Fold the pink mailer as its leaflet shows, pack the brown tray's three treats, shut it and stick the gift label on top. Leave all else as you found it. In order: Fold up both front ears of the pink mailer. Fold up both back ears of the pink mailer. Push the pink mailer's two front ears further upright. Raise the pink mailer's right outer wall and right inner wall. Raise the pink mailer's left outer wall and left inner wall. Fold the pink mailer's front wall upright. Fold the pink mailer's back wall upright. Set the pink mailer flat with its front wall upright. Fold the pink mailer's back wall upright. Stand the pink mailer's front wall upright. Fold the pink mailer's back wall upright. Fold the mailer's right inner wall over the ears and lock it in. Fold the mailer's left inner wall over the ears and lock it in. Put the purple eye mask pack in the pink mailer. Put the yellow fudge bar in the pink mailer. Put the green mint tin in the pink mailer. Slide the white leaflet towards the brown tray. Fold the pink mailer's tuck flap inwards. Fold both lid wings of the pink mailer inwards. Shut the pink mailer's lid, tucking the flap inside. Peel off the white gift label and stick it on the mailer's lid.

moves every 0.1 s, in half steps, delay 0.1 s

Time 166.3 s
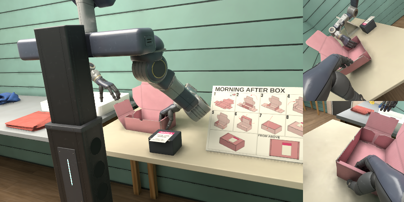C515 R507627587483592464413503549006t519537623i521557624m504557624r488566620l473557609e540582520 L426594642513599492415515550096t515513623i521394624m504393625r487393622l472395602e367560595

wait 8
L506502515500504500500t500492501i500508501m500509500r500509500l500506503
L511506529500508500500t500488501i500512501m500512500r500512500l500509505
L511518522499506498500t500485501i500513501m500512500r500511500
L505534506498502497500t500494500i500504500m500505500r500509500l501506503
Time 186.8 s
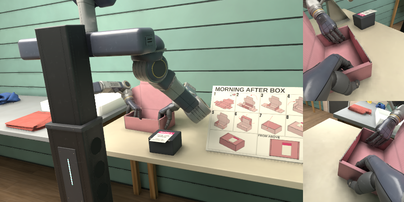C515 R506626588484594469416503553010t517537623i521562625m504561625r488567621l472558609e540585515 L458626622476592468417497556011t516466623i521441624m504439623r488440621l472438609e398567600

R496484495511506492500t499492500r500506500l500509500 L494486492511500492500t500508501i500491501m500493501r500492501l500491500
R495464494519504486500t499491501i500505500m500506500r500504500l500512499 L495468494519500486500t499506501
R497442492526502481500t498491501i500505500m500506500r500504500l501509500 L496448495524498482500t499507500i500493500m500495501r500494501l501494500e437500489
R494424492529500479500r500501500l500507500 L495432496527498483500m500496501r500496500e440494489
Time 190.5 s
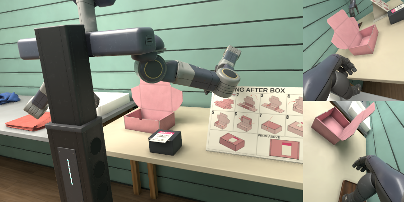C515 R576585593514598515426500567080t515499624i521594626m504594625r487594622l473596607e566552500 L401601633524597496403524491035t515478624i521428625m504428625r488428621l473426609e350578564

Re513446491
Re510444493
Re506446495
Re504442499
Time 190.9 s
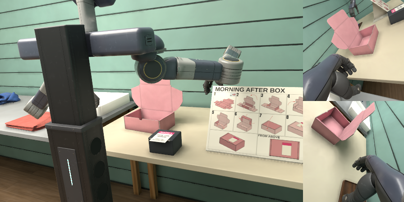C515 R577585593514598515426500567080t515499624i521594626m504594625r487594622l473596607e569537496 L401601633524597496403524491035t515478624i521428625m504428625r488428621l473426609e350578564

Re501442502 Le501502502
Re498446504
hold
hold
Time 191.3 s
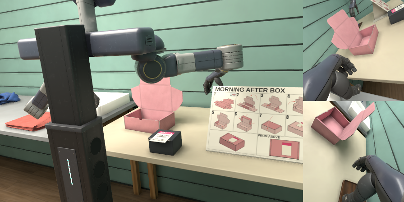C515 R577585592514598515426500568080t515499624i521594626m504594625r487594622l473596607e569526497 L401601633524597496403524491035t515478624i521428625m504428625r488428621l473426609e350578564

hold
hold
R499498498 L499496498
R499486498e500484503 L499486498e500484503
R499470498e500468503 L499470498e498468501
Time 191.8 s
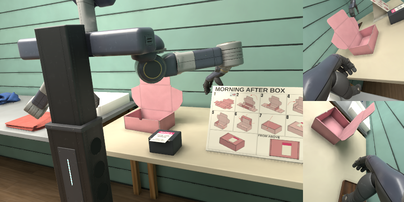C515 R576585593514598515426500567080t515499624i521594626m504594625r487594622l473596607e569526497 L401601633524597496403524491035t515478624i521428625m504428625r488428621l473426609e350578564

R500464497e500464503 L499464498e501462502
R499470496e500472503 L500470497e501468502
R499484498 L500484497
hold
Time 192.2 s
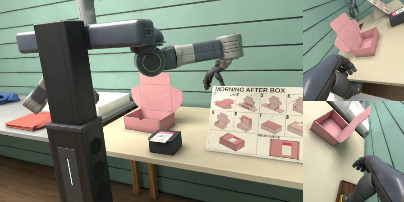C515 R577578592514598515426500567080t515499624i521594626m504594625r487594622l473596607e569519497 L401595633524597496403524491035t515478624i521428625m504428625r488428621l473426609e350571564

hold
hold
hold
hold
B500496503
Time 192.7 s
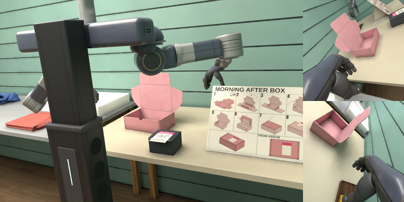C515 R576578593514598515426500567080t515499624i521594626m504594625r487594622l473596607e569519497 L401594633524597496403524491035t515478624i521428625m504428625r488428621l473426609e349571564

R500498497 B500489508
B500479515
B500470522
B500461529
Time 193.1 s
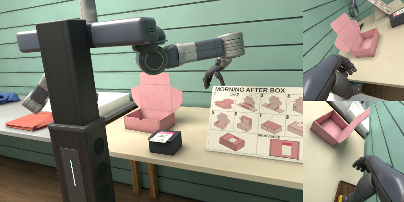C515 R578577595514598515424501565080t515499624i521594626m504594625r487594622l473596607e576519499 L401595629525597496404524488035t515478624i521428625m504428625r488428621l473426609e354571556

B500453535
R501500497 B501447539
B501442543
B502437547
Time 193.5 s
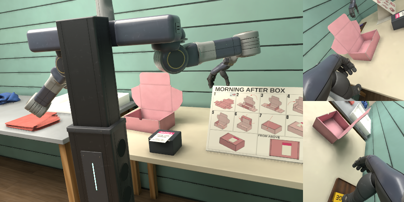C515 R585578599512598517418500558080t515499624i521594626m504594625r487594622l473596607e590519503 L406594617525597499405524479035t515478624i521428625m504428625r488428621l473426609e363571542

B502434549
B502433550
B502433550
B502433550
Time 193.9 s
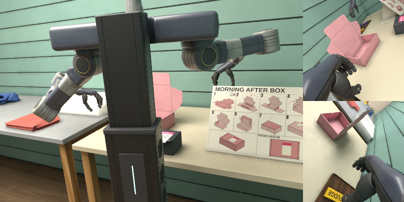C515 R594578609509598518411500545080t515499624i521594626m504594625r487594622l473596607e613519515 L414594600525597502409524465035t515478624i521428625m504428625r488428621l473426609e383571520

B502436548
B501440545
B501445541
B501450537
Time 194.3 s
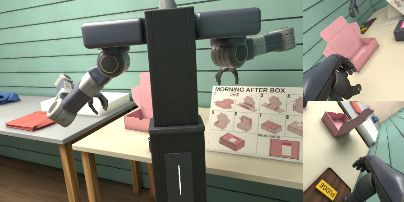C515 R602578619506598519405500531080t515499624i521594626m504594625r487594622l473596607e634519529 L425594584524597506415524452035t515478624i521428625m504428625r488428621l473426609e406571500

B501458532
B500466526
L496500499 B500475519
B500484512
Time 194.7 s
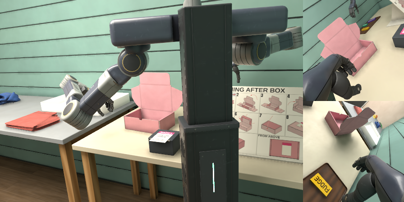C515 R606578627504598520402500522080t515499624i521594626m504594625r487594622l473596607e647519540 L434594575523597508420524444035t515478624i521428625m504428625r488428621l473426609e423571489

B500493505
hold
hold
hold
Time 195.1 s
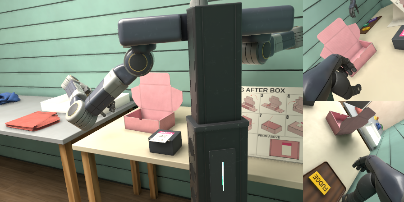C515 R607578629504598520402500520080t515499624i521594626m504594625r487594622l473596607e650519543 L436594573523597509422524443035t515478624i521428625m504428625r488428621l473426609e427571487

hold
hold
R537516485502498500500
R570532471504498500500
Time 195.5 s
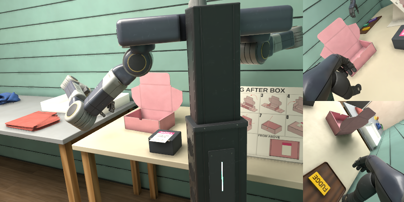C515 R606578629504598520402500520080t515499624i521594626m504594625r487594622l473596607e650519543 L435594573523597509422524443035t515478624i521428625m504428625r488428621l473426609e427571487

R585538466506498499500e528528461
R585538468506498499500e523522466
R583538468504496500500
R579538468504496500500
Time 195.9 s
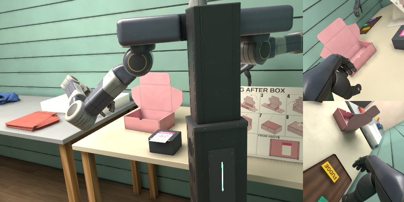C515 R626587622504597524402500518080t515499624i521594626m504594625r487594622l472596607e657526532 L436594573523597509422524443035t515478624i521428625m504428625r488428621l473426609e427571487

R581538468506498499500
R583538468504498498500e510524473
R583538466504498498500e506520481
R581538468504498500500e503522488
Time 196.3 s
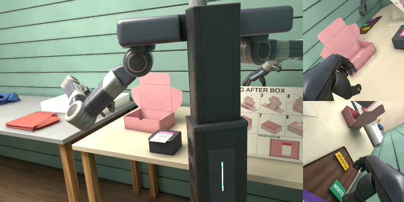C515 R643595615504596527401500515080t515499624i521594626m504594625r487594622l472596607e659532526 L436594573523597509422524443035t515478624i521428625m504428625r488428621l473426609e426571487

R581538468506498499500e501524494
R576536471504496498500
R546520482502498498500
R513506493
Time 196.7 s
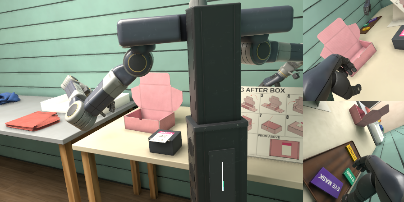C515 R660603609504595530401500513080t515499624i521594626m504594625r487594622l473596607e659537525 L436594573523597509422524443035t515478624i521428625m504428625r488428621l473426609e427571487

hold
hold
hold
hold
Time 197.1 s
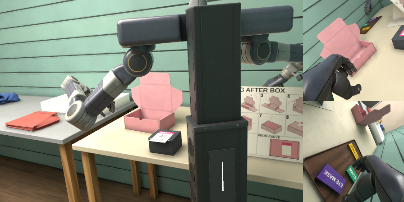C515 R661603609504595530401500513080t515499624i521594626m504594625r487594622l472596607e659537525 L436594573523597509422524443035t515478624i521428625m504428625r488428621l473426609e427571487

hold
R498496498
hold
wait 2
R498544500t500502500m500499500r500497500l500498501
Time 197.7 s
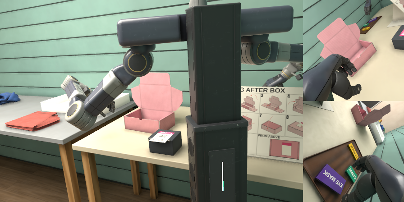C515 R660603609504595530401500513080t515499624i521594626m504594625r487594622l473596607e659537525 L436594573523597509422524443035t515478624i521428625m504428625r488428621l473426609e427571487

R496588500t500507501i500497500m500498500
R494592501500502500500t500502500i499500500m500499500r500498500
R496572500t500505500i500497500m500498500e478534522
R498560498t500499500i500499500m500499500e478526524
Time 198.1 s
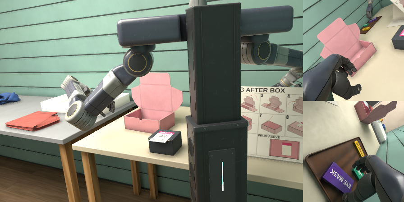C515 R660617610504595530401500514074t515503625i521592626m504593625r487592622l473594607e656545528 L436594573523597509422524443035t515478624i521428625m504428625r488428621l473426609e427571487

R500550498t500505500i500496500m500498500e476526526
R500530498t500498500i500500499m500499500
Ri500501500
R500498498
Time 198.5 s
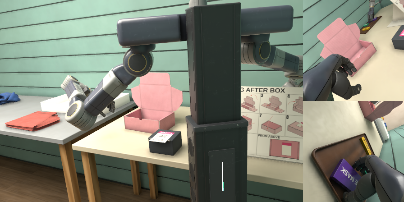C515 R660628610504595530401500514071t515505625i521590625m504591625r487592622l473594608e651550532 L436594573523597509422524443035t515478624i521428625m504428625r488428621l473426609e427570487

Rt500503500i500494501m500496500r500496500l500492502
Rt500510500i500488500m500488500r500488500l500491502
Rt500510500m500488500r500488500l500492501
R500500498t500509500i500496500m500495500r500495500l500495500
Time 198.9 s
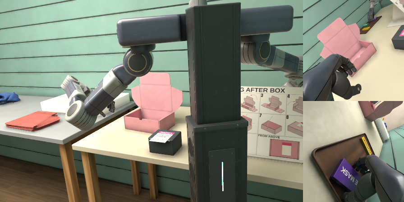C515 R660628610504595530401500514065t515506625i521586626m504586625r488587622l473587609e651550532 L436594573523597509422524443035t515478624i521428625m504428625r488428621l473426609e427571487

Rt500498500r500496500l500496500
Rt500502500i500498500m500499500r500495500l500495500
Rt500506499i500495499m500497499
Rt501511499i500494499m500496499
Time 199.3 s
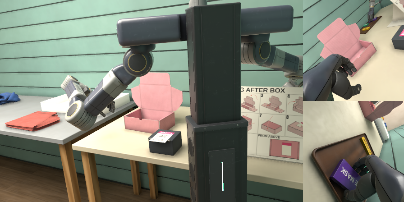C515 R660628610504595530401500514057t515510625i521582626m504582626r488579622l473581609e651550532 L436594573523597509422524443035t515478624i521428625m504428625r488428621l473426609e427571487

hold
Rt500511499i500492500m500495500r500497500l500497500
Rt500511499m500494500
Rr500497500
hold
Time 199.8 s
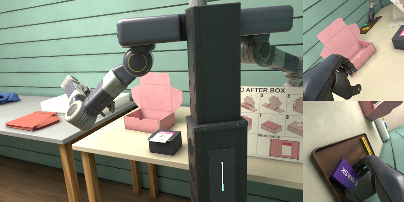C515 R659628610504595531401500514053t515512624i521580626m504580626r487575622l473576609e651550532 L435594573523597509422524443035t515478624i521428625m504428625r488428621l473426609e427570487

hold
Re496510500
Re492518499
Re490522499
Re490522499
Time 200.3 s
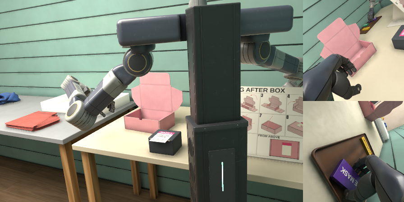C515 R660628610504595531401500515053t515512624i521579626m504579626r487574622l473576609e650553532 L435594573523597509422524443035t515478624i521428625m504428625r488428621l473426609e427570487

Re490522501
Re488520501
Re488520503
Re486520505
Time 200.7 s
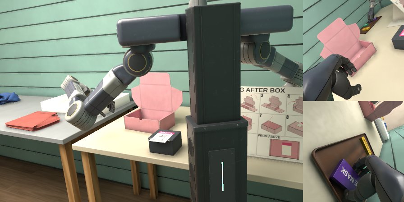C515 R660628610504595531401500514053t515511624i521579626m504579626r487574622l473576609e649556531 L435594573523597509422524443035t515478624i521428625m504428625r488428621l473426609e427570487

Rt499512499m501496499e486518505
Re485516507
R498486498
R495446494e508510477
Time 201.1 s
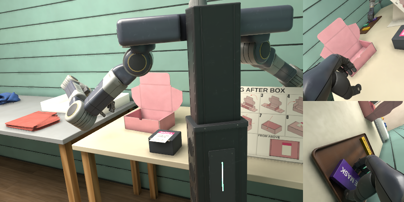C515 R660628610504595530401500515053t515511624i521579626m504579626r487574622l473576609e646561531 L435594573523597509422524443035t515478624i521428625m504428625r488428621l473426609e427570487

R491410487e518508458
R477406466e520514440
R459418448498500498500e516522430
R446432437e505530427
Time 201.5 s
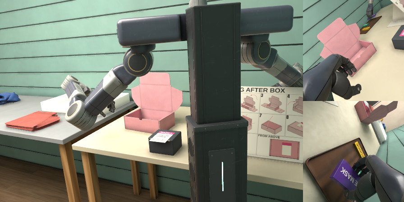C515 R657613607505595530401501515053t515511624i521579626m504579626r487574622l473576609e649563523 L436594573523597509422524443035t515478624i521428625m504428625r488428621l473426609e427570487

R441444429498502500500e497532430
R443450425e492532434
R443452423498502502500e489530445
R512504501500500500500e501496508 L508494495
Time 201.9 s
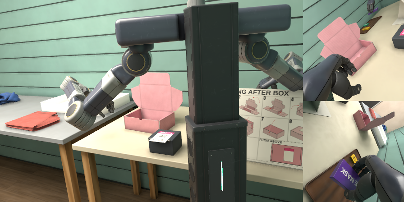C515 R645598593508595530401504515053t515511624i521579626m504579626r487574622l473576609e649569507 L435595573523597509422524442035t515478624i521428625m504428625r488428621l473426609e427570487

hold
hold
R496500502
hold
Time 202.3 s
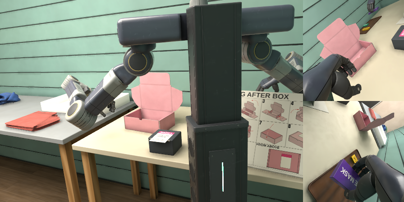C515 R647599594508595529401504515053t515511624i521579626m504579626r487574622l473576609e650568508 L436594573523597509422524443035t515478624i521428625m504428625r488428621l473426609e427570487

hold
Re513484493
Re529464483
Re534450481
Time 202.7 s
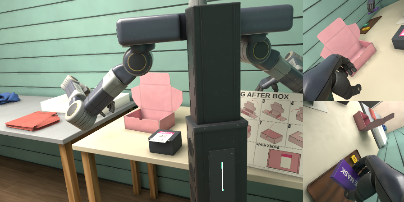C515 R646599593508595530401504515053t515511624i521579626m504579626r487574622l473576609e651567507 L435594573523597509422524443035t515478624i521428625m504428625r488428621l473426609e427570487

Rt501512499i500494499m500495499r500498499e535444483
Re533440487
Re529438489
Re526436494
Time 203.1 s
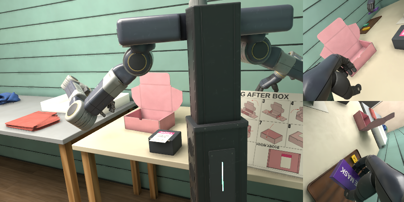C515 R646599594508595529401504515053t515511624i521579625m504579626r487574621l473576609e658555503 L436594573523597509422524443035t515478624i521428625m504428625r488428621l473426609e427570487

Re522436498
Re518438502
Re515438507
Re509454507
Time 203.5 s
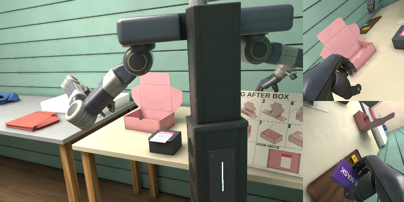C515 R646599594508595529401504515053t516511624i521579625m504579626r487574621l473576609e663541503 L436594573523597509422524443035t515478624i521428625m504428625r488428621l473426609e427570487

hold
hold
hold
hold
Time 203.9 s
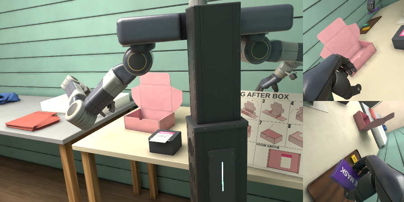C515 R646599594508595530401504515053t516511624i521579625m504579626r487574621l473576609e664535503 L436594573523597509422524443035t515478624i521428625m504428625r488428621l473426609e427570487

R500490498e500492504 L500492498
R500476498e500474502 L500476498e498478502
R500460498e500460502 L500460498e498464502
R500450498e500456500 L500450498e498456502
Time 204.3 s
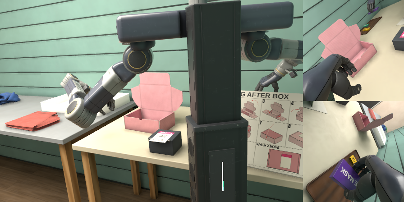C515 R646596594508595530401504515053t516511624i521579625m504579626r487574621l473576609e664533503 L436591573523597509422524443035t515478624i521428625m504428625r488428621l473426609e427568487

R498450498e500456500 L500450498e498454502
R500454498e500456500 L500452498e498456502
R500458498t499513499r501499500e500460502 L500458498e500460502
R500460498e500462500 L500460498e500460502
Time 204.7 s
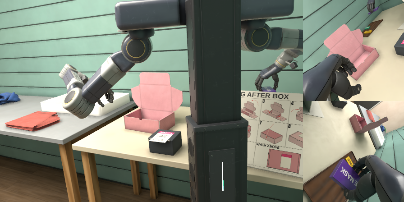C515 R646585594508595530401504515053t516511624i521579625m504579626r487574621l473576609e664523503 L436580573523597509422524443035t515478624i521428625m504428625r488428621l473426609e426558487

R500464498e500464502 L500466498e502462500
R500478498e498472502 L500480496e504470500
Re498490502
hold
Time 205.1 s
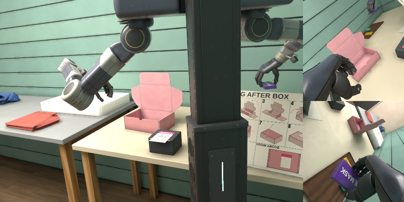C515 R646579594508595530401504515053t515511624i521579625m504579626r488574622l473576609e664515503 L436574573523597509422524443035t515478624i521428625m504428625r488428621l473426609e427550487

hold
hold
hold
R460502504500484502500e498502520 L500498498
R419508510500470504500e494508543
